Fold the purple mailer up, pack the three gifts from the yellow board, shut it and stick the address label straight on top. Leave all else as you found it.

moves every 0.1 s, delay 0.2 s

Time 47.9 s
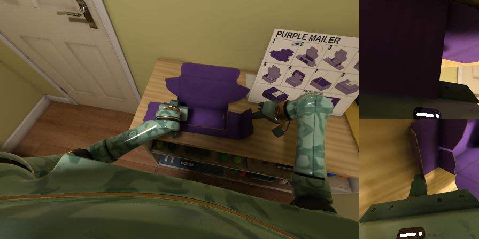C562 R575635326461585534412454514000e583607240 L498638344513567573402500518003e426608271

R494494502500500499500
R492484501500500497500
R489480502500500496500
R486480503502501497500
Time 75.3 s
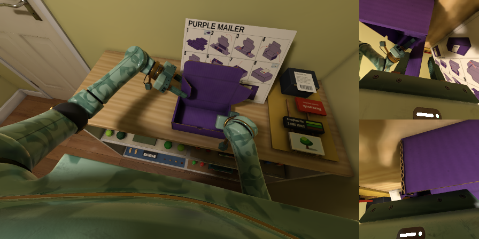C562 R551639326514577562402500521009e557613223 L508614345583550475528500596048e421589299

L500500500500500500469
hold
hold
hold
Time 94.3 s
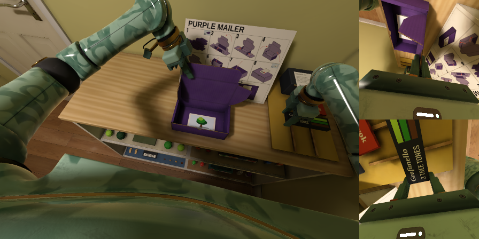C562 R604625317509600498476501403049e612584248 L510594345549587489522500598003e423566316

R450493480
R449493481500500503500e497501506
R448494488e490503514
R446496496499499502500e485502523
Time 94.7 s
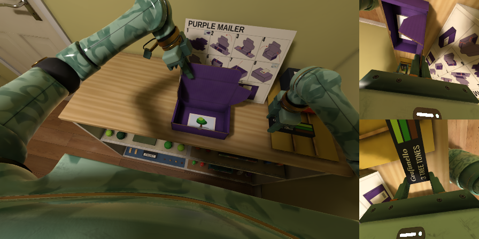C562 R583622309506600499476501403049e614583247 L511594345549587489521500598003e423566316

R446497506500499502500e483496531
R447499512500499503500
R448499515
R448499515501499502500
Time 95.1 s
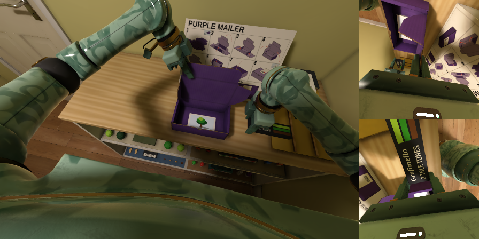C562 R562620309503600499477500403049e608583256 L511593345549587489521500598003e423566316

R448499515501499502500e462505527
R447500515501499502500e458506524
R448503516e456505521
R451509515e455506516
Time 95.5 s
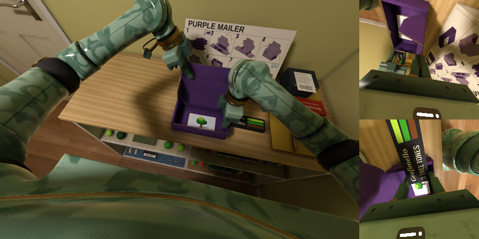C562 R540621315501600499478499402049e595584269 L510593345549587489521500598003e423566316

R464524513e460515503
R477536510e467521492
R489528505
R496512502
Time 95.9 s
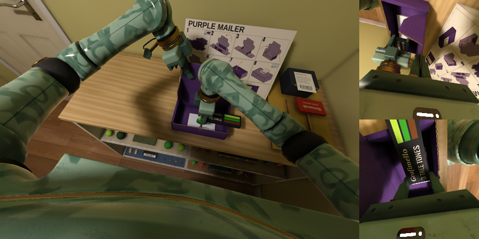C562 R523627322501600499479499402049e577587276 L511593345549587489521500598003e424566316

hold
hold
R496496500501500503500
R491491501501500504500
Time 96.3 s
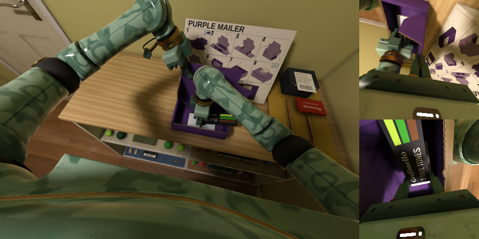C562 R521632323501600500479500402049e572590274 L510593345549587489521500598003e423566316

R482491504501500506500
R474494506501500507500
R472500506502500509500
R474506505503500511500
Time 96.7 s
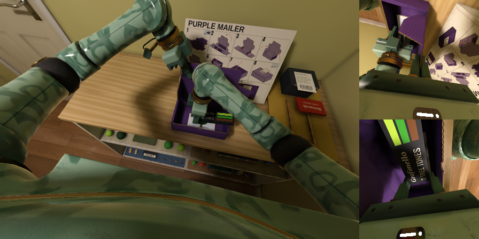C562 R516630324494600501479500402049e571590274 L510593345549587489522500598003e423566316

R481511503503500511500
R487514502503501510500
R493514501502501508500
R498513500502500506500
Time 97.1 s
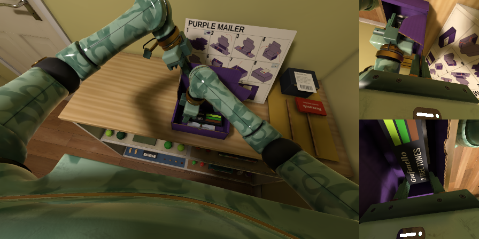C562 R506633326480598504479500402049e566592273 L510593345549587489521500598003e423566316

R500510500
R501507499
R500503499
hold
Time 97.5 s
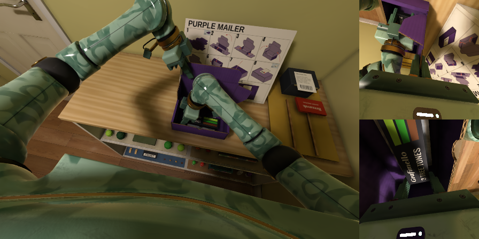C562 R505638326473596506478500402049e566596269 L510593345549587489522500598003e423566316

hold
R500500500500500501510
hold
hold
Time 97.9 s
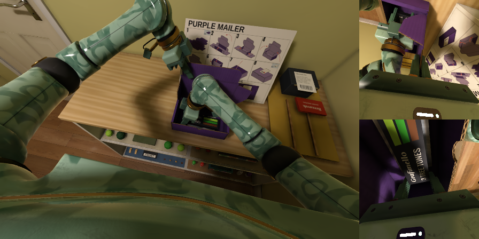C562 R505638326474596506478500402049e566596269 L510593345549587489522500598003e423566316

hold
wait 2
R501497499
R509485497499500497500
R518472495498500493500
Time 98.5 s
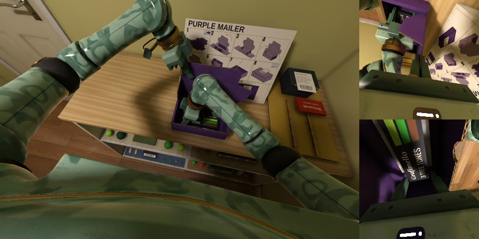C562 R505638326473596506478500402059e566596269 L510593345549587489521500598003e423566316

R525469494498500489500e511487512
R529472492497500486500e513485513
R532475491497500485500
R535478490497500486500
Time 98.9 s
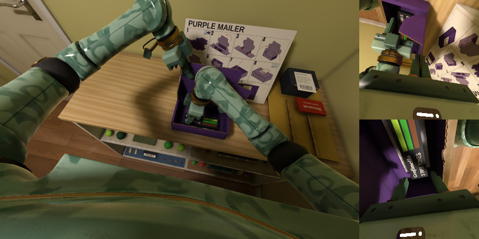C562 R512630324481598504478500402059e570593271 L510593345549587489522500598003e423566316

R542486488497500491500
R549494485e541493489
R553499483e543500478
R553500482499500499526e542500473
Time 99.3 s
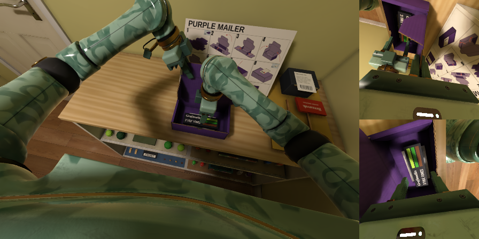C562 R526621320499600501478501402059e581585275 L511593345549587489521500598003e424566316

R553500483e541498471
R553500483e538497469
R553501483499500499500e535496468
R553500484499499498500e532493468
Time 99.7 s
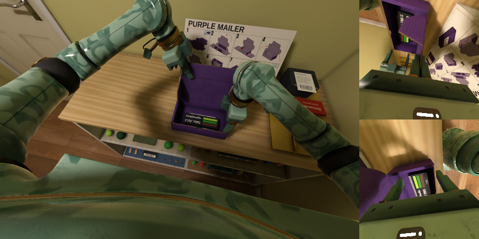C562 R548621313500600501478501402085e598585265 L510594345549587489522500598003e423566316

R552500488499499496500e527492472
R553500493499499495500e522491477
R552501501499499494500e516493484
R553502508499499494500e510494489
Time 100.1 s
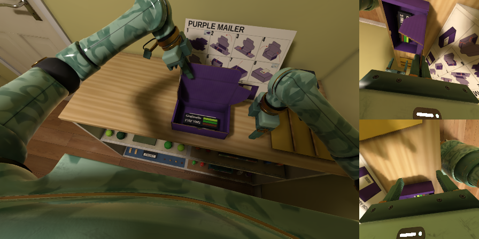C562 R570621307502600500479500402085e611583251 L510594345549587489522500598003e423566316

R552502512499499494500e506495494
R552501512499499494500e504496496
R551501512499499494500e503498499
R551502512499499494500e501499501
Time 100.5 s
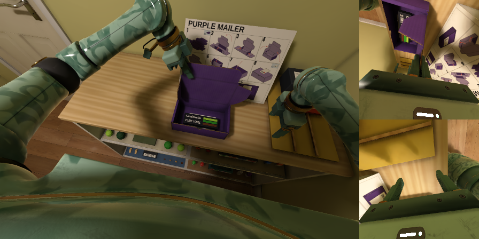C562 R591622309510600498481500402085e616581246 L510594345549587489522500598003e423566316

R551502513499499494500
R551501513500499494500
R551501513500499494500
R552501513500499494500
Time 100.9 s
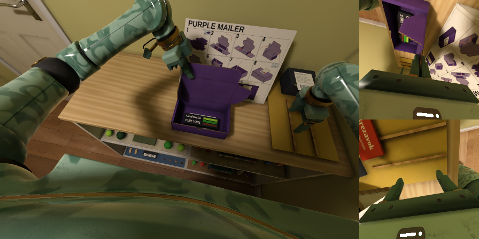C562 R613622314517598496482499402085e617580246 L510593345549587489521500598003e423566316

R551502514500499493500
R549503514500498493500
R545509516500498494500
R537513516500499495500
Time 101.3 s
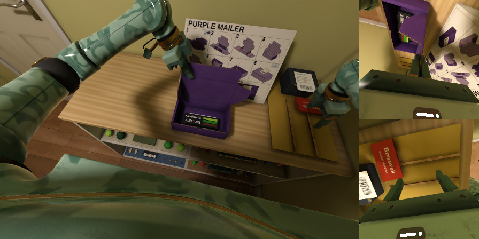C562 R635623319525597495484499401085e617577250 L510593345549587489522500598003e423566316

R524511512500499496500
R512505507
R504501504
hold
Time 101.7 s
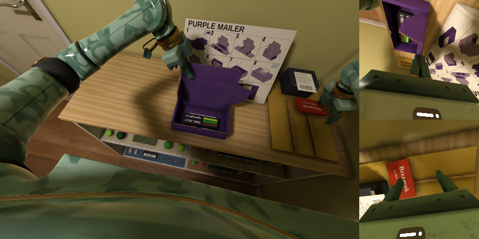C562 R651628325530595494485499401085e614574258 L510593345549587489522500598003e423566316

R500500500501500499500
hold
hold
R499501501
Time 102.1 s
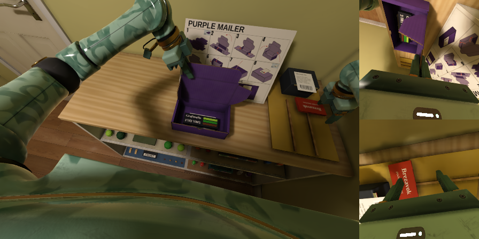C562 R652628326532595495486500401085e614574259 L510593345549587489521500598003e423566316

R501509504
R502518507500501500500
R502518506
R500513503
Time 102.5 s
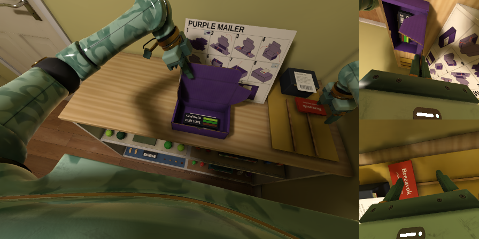C562 R652630327532595495486500401085e613574260 L510593345549587489521500598003e423566316

R500507500
R500505499
R499505495
R498504490
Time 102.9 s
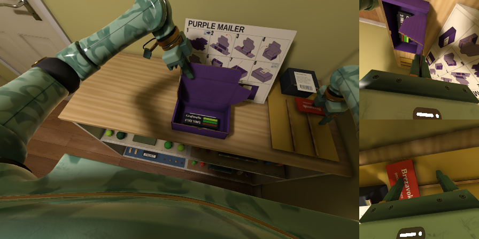C562 R653635328532595495485500401085e611574263 L510593345549587489521500598003e423566316

R496504482
R495504475
R494504472
R495504473
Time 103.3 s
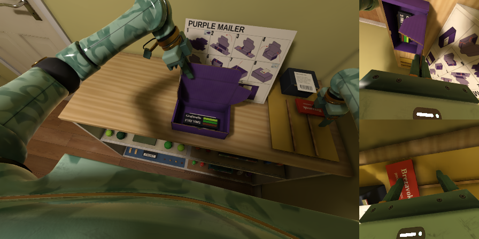C562 R652636325533594497485502401085e613576258 L511593345549587489522500598003e424566316

R496503478
R497502484
R498496491
R498489498498500502504
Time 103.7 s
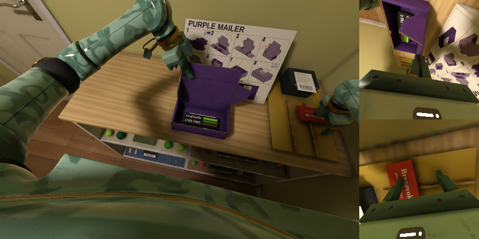C562 R650636316533594497485502401085e617579247 L511593345549587489521500598003e424566316

R495482510499500507500
R490481520500500512500
R489486527501500514500
R491493527501500513500
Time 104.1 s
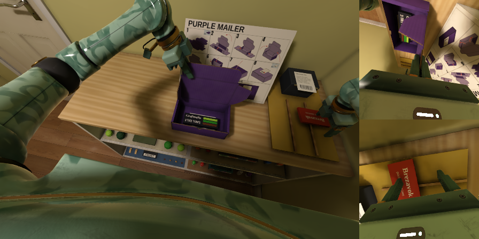C562 R648632315529596496485500401089e618577247 L510593345549587489521500598003e423566316

R493496519501500509500
R496497510501500505500
R499499503
hold
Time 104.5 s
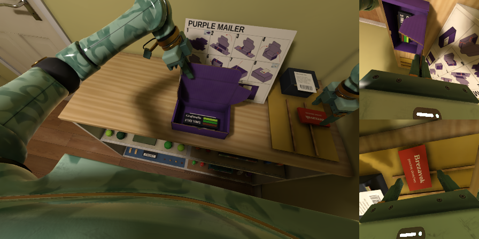C562 R645628325511599497485498401089e614573259 L510593345549587489522500598003e423566316

hold
hold
R501508500
R502517500502501499500
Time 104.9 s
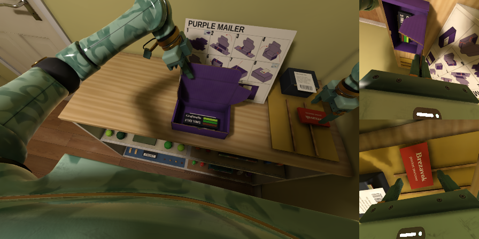C562 R644628326510599497485499401089e614573260 L510593345549587489521500598003e423566316

R502521500
R502519499
R501514500
R500508500
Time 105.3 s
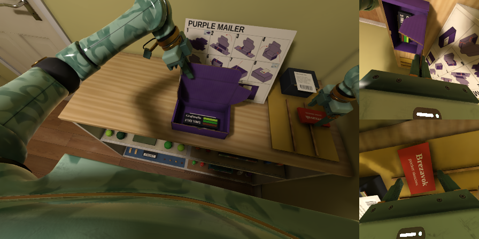C562 R645635327511599499484500401089e613574260 L510593345549587489522500598003e423566316

R500503500500500500500
R500501499
hold
R500499499500500500460
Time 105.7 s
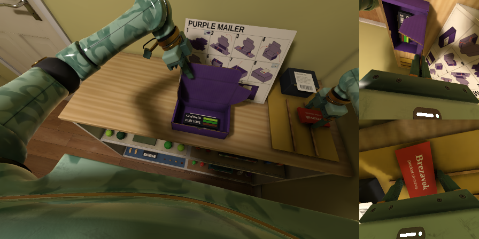C562 R646638327510599499484500401089e612575261 L510593345549587489521500598003e423566316

R500499500500500500460
R500500500500500500460
R500500500500500500490
R499500499500500500490
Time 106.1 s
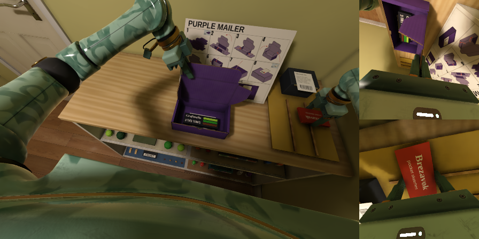C562 R646638327510599499484500401074e612575261 L510593345549587489521500598003e423566316

R499500499500500500490
hold
R500500500
hold
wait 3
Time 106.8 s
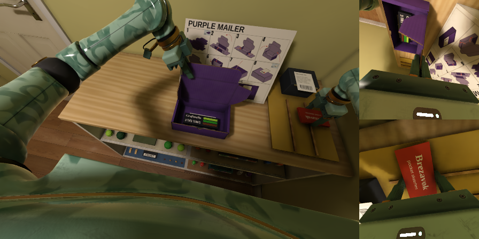C562 R646638327510599499484500401074e612575261 L510593345549587489521500598003e423566316

Re506494498
Re509489497
Re509488498
R500499500e508488499
Re507489499
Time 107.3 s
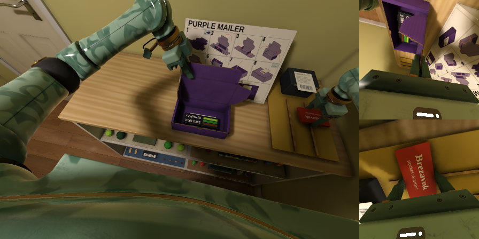C562 R646638327510599499484500401074e614572261 L510593345549587489521500598003e423566316

R500496500
R499489500e506492496
R494477498e510491490
R484465495e515489483
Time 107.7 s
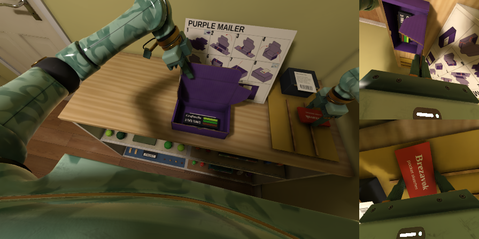C562 R645637327510599498484500401074e616568260 L510593345549587489521500598003e423566316

R471465491500500500500
R458478487
R449490484499500500500
R448495483499501499500
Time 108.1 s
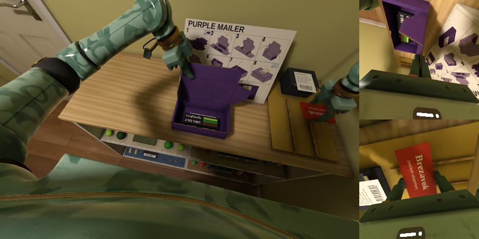C562 R637625324511599499484501401074e622564254 L510593345549587489521500598003e423566316

R447496483499501499500
R446496484499501499500
R446497484499501499500
R447497484499501499500
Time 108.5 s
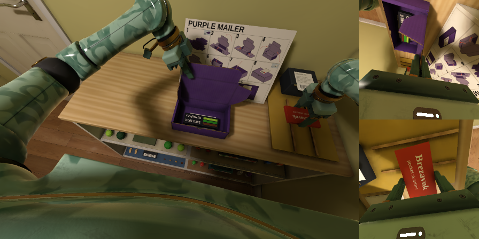C562 R615623318513599499483501401074e625565248 L510593345549587489521500598003e423566316

R447496484499501499500
R447496484499501499500
R446496485499501499500
R445496487499501498500
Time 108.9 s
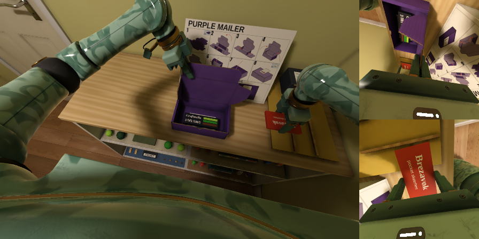C562 R593622311515599498482501402074e623566250 L511593345549587489521500598003e423566316

R445496493499501498500
R445498502
R445499510500501499500
R446499515500501499500
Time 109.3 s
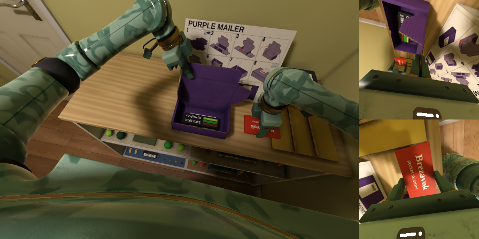C562 R571621307518598496480500402074e617567260 L511593345549587489521500598003e423566316

R446498516500501499500
R446498516500501499500
R447499515
R447499516e452502523
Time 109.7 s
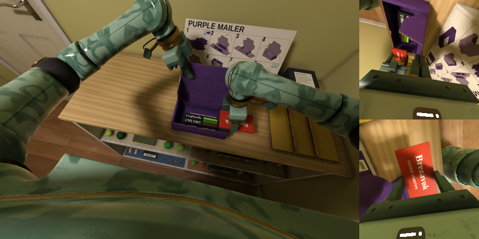C562 R549621313520598495478499402074e602566277 L511593345549587489521500598003e423566316

R453507516
R463520515
R477523511
R490513505
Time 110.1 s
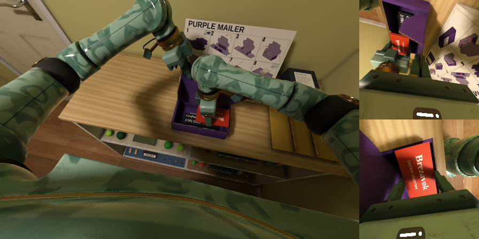C562 R528623320521598495478499402074e582567287 L511594345549587489521500598003e424566316

hold
hold
hold
hold
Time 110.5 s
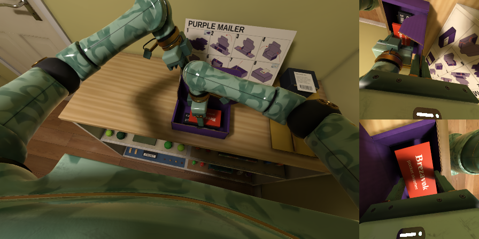C562 R524628323520598496478500402074e575571288 L510594345549587489521500598003e423566316

R500509500
R500517500
R500517499
R500511499
